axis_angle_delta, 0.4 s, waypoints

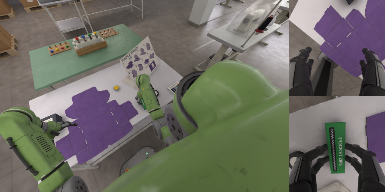R 439 -317 25, 0 0 -100, 30 95 0, 39, tips 18 -28 146, 18 27 145, -18 28 145, -18 -27 146. L 448 212 192, 0 0 -100, 62 -79 0, 126, tips 18 74 147, 18 -74 147, -18 -74 147, -18 74 147. Base. Head -39 57. Camera 87 -45 778, 43 -34 -84, -63 -78 0

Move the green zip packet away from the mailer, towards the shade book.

right position: 1.4 -4.9 3.3; rotation: 0.25 0.97 0.09 0.1; gripper: 2.4; thumb: 0.0 1.4 -0.4; index: 0.0 -2.0 -0.6; middle: 0.0 -2.2 -0.7; ring: 0.0 2.2 -0.7
left position: -0.1 0.0 0.0; rotation: 0.33 -0.90 0.30 0.4
base: 0.0 0.0 0.0
